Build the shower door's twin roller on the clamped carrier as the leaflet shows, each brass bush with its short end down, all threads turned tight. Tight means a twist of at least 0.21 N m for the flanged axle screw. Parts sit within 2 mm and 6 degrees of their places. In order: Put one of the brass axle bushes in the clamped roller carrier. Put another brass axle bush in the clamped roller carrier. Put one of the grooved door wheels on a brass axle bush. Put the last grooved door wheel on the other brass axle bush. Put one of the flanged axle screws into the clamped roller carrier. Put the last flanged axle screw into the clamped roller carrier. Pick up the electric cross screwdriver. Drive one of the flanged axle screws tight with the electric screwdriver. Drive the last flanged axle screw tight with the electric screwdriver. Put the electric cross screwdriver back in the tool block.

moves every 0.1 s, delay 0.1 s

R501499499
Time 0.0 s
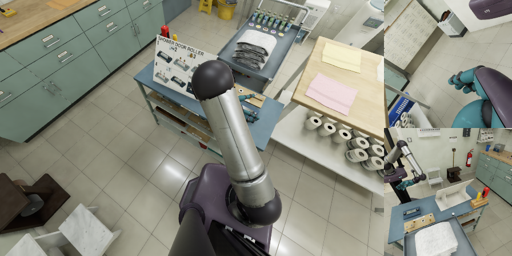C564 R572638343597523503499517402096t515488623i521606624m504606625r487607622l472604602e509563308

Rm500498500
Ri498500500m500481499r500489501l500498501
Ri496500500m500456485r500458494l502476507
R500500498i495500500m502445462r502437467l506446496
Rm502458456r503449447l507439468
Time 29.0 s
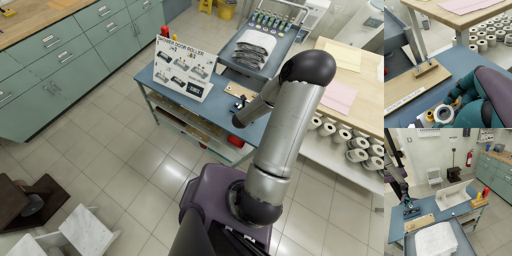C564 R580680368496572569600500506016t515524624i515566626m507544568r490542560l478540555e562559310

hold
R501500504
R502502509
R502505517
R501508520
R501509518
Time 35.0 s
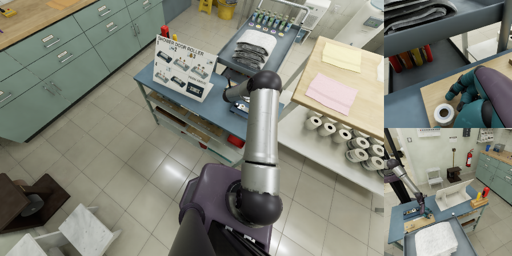C564 R569695422480572567596500528027t516518624i515576625m506544574r490540566l479539559e556588327

Rt499500500
hold
Rt499505500i500495500
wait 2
Rt499505500i499495500
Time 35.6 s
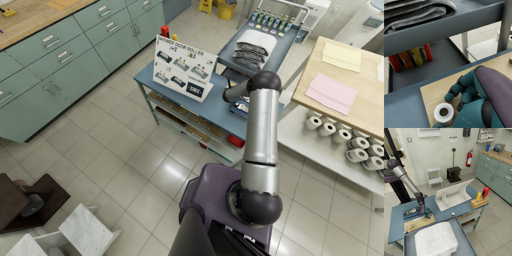C564 R568695422480572567596500528021t516522625i516572625m506544574r490540566l479539559e556588327

hold
Rt499505500i500495500
Rt499505500i500494500
Rt499505500i500494500
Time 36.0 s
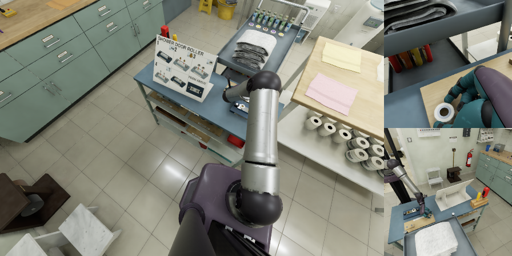C564 R569695422480572567596500528016t516525625i515569626m506543574r490540566l479539559e555588327

Rt499504499i500496499
Rt500506498i501493498m500500497r500500497l500500498
R500500499
R500496498t500509498i501492498m500500497r500500497l501500497
R501491497m500500497r500500497
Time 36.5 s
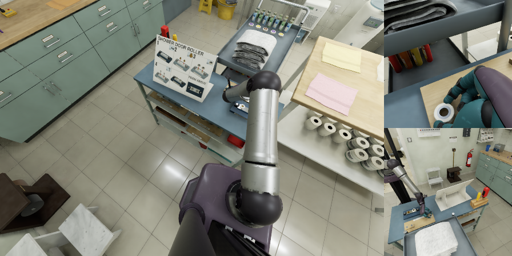C564 R568695422480572567596500528015t516526624i516568626m506544571r490540564l479539558e555588327

R503485493500501500500t500508499i500493499m500500497r500500497l501501498
R505482487500502500500t500507499i500494499m500500497r500501498l500501498
R510480475500503500500
R514479463500504500500r500501499
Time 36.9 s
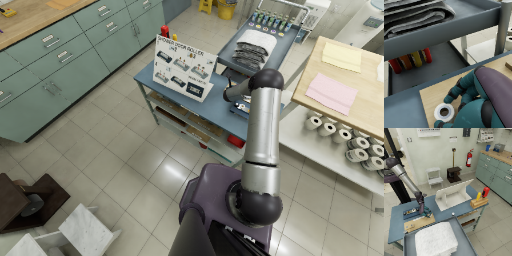C564 R569691419481572567596500527015t515526625i515568626m506544568r490540561l479540555e556582325

R520480451500505500500
R522482443500506500500
R525485438500507500500
R525487436500507500500
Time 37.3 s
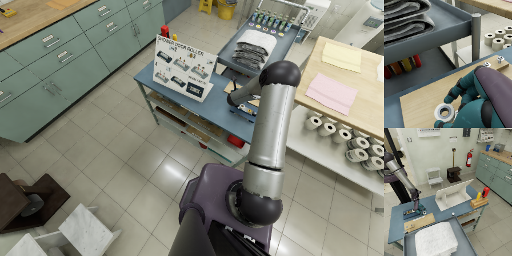C564 R575684403485572568598500521015t515527625i515568626m506544567r490541560l479540555e561570318

R525488435500508500500
R525488436500508500500t501507498i501492498
R523489438500507500500t501508498i501491498
R522491442500506500500m500500499r500501499
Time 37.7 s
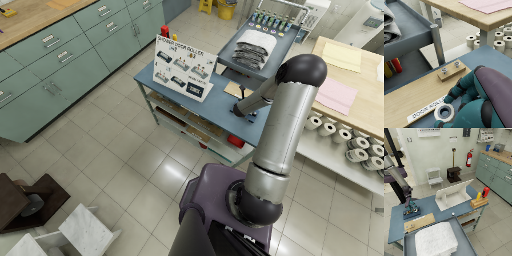C564 R583680381492572569599500512014t515526625i515568626m506544567r490541560l479540555e565561311

R519494450500505500500l500501499
R516497460
R512500470500502500500t501506499i500494499
R509503478500502500500m500500501l500499501
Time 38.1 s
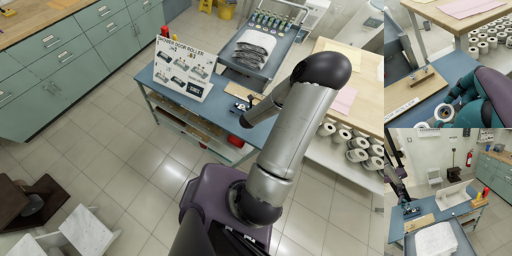C564 R589678365496572569600500507014t515526624i515568626m506544567r490542559l478541554e569558307

R505503487r500500501
Ri501493499
hold
hold
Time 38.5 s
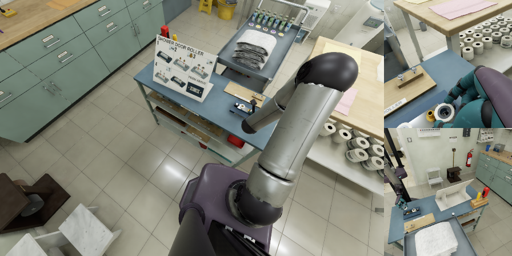C564 R590679361497572569600500505015t515526625i515569626m506543567r490542560l478540555e570558307

R501501504
R501503510
R501506517
R501508521
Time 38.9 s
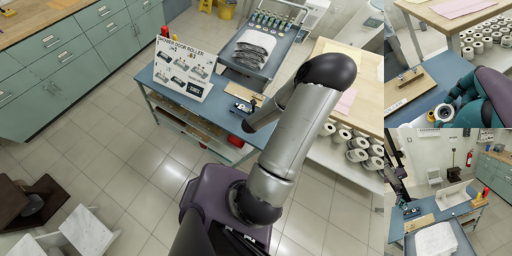C564 R591680363497572569600500505015t515526625i515568626m506543567r490542560l478540555e570560308

R501509518
R501509512
R501507506
R502506503
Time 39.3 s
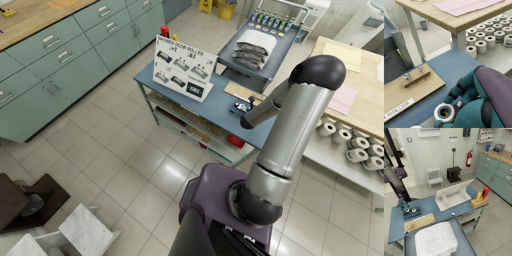C564 R591683369497572569600500505015t515526625i515568626m506543567r490542560l478540555e570563311

R502505502
R503505502
R501506501
R500507499
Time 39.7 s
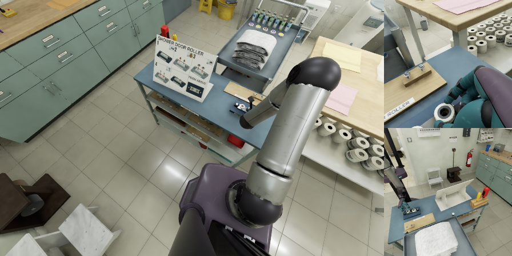C564 R592685370497572569600500505015t516526625i515568626m506543567r490542560l478540555e571565312

R500507498
R500506499
hold
hold
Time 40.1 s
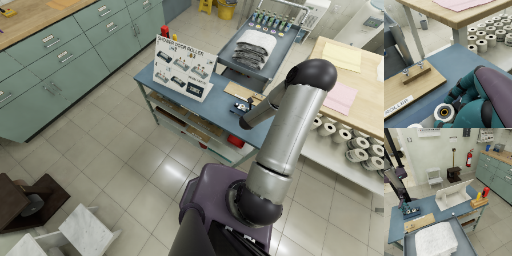C564 R592688370497572569600500505015t516526625i515568626m506543567r490542560l478540555e571567313

hold
Rt500505499i501495499
Rt500502500i500498500
Rt500499500i500501500
Rt500497500i500503500
Rt500495500i500505500
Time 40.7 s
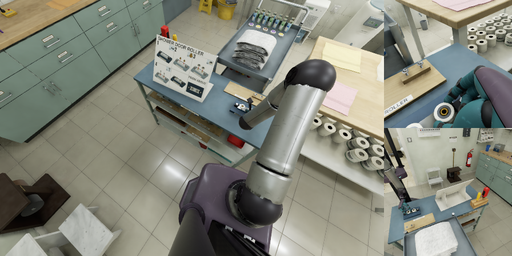C564 R592688370497572569600500505017t516525625i515570626m506544567r490542560l478540555e571568313

Rt500491499i500508499m500500502r500500502l500500502
Rt500494499i500505499m500499504r500498503
Rt499497500m500500505r500498503
Rm500500504r500499503l500500502
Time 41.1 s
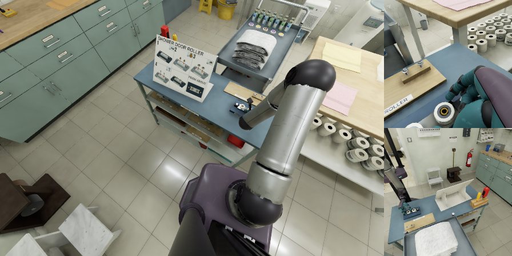C564 R592688370497572569600500505027t516517624i515576625m506543571r490540563l478540557e571568313

Ri500499500m500501503
R500498499r500500502
R500495499l501500501
R501491499499500500500
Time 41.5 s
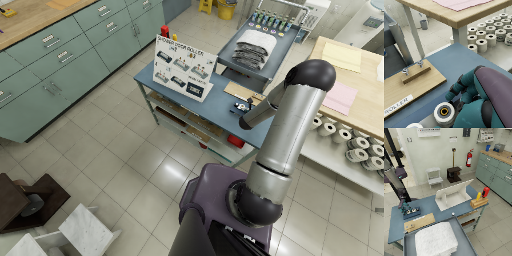C564 R592688370497572569600500505027t515518625i515576625m506544574r490540565l478540558e571567313

R503487503495500500500
R505484507491500499500l500499501
R507483512486501499500
R508484516483501499500
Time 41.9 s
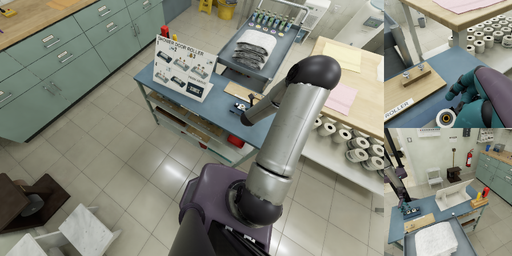C564 R593684372497578563600500505027t515518625i515576625m506544574r490540566l479539559e567561310

R509486520482501499500
R508487521483500499500
R505490516488500500500e474497503
hold
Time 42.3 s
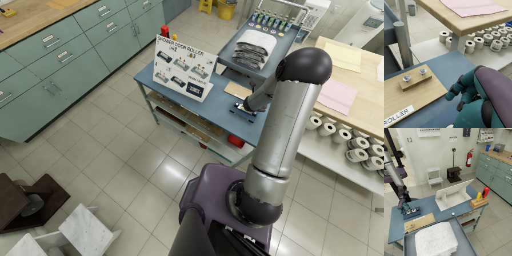C564 R596680378498589546600500504027t515518625i515576625m506544574r490540566l478539560e557558311

R501498502498500500500
R501499499
hold
hold
hold
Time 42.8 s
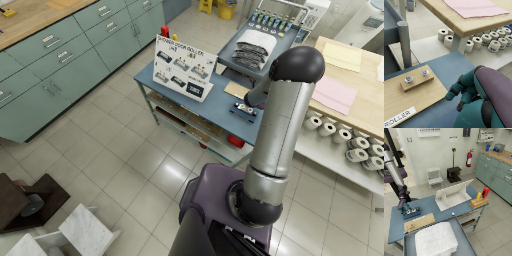C564 R596679378498590545600501504027t515518625i515576625m506544574r490540566l478539560e555558311

Ri500502501
Rt500493501i500509502
Rt500483501i500516501
Rt500475499i500523498
Rt500478498i500520497
Rt500486497i500513497
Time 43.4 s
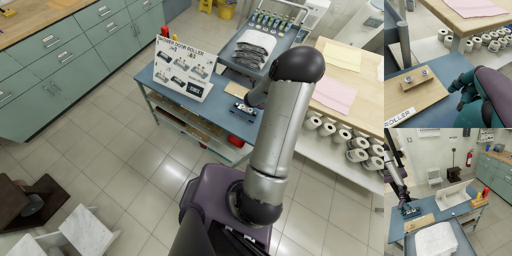C564 R597679378498590545600501504063t515494625i515600625m506544574r490540566l478539560e555558311

hold
hold
Rt500499500
R501500501t500514501i500484500
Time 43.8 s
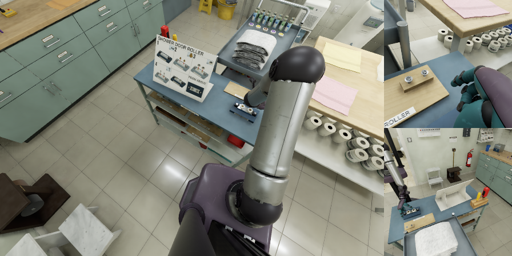C564 R597679378498590545600501504071t515488623i515605624m506544574r490540566l478539560e555558311

R503500504498500500500t500516500i500482497
R506500510496500500500t500514498i500484493
R509500516494500499500t500509493i501486484
R511502521492500499500t501511485i501489487
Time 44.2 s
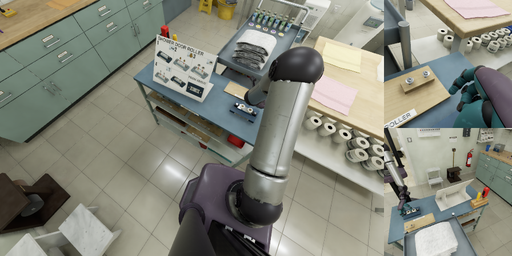C564 R598680381498591541600500504042t515506621i515582616m506544574r490540566l478539560e556559312

R513502525489500499500t501510485i501490491
R514503528487500499500t501511489i501491498
R515503529485500499500t501511496i501495500
R514505529485500499500
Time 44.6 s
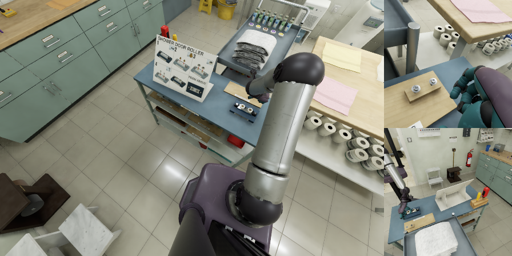C564 R603681390499596528600500503022t516520607i517570608m506544574r490540566l478539560e564566315

R514506529484500499500t500500499i501497499m500500499r500500499l501500499
R513508527485501499500t500497500i500498500m500499500r500500501l501500500
R512509525487500499500t500500499
R511510520489500499500t500502500m500500501r500500501
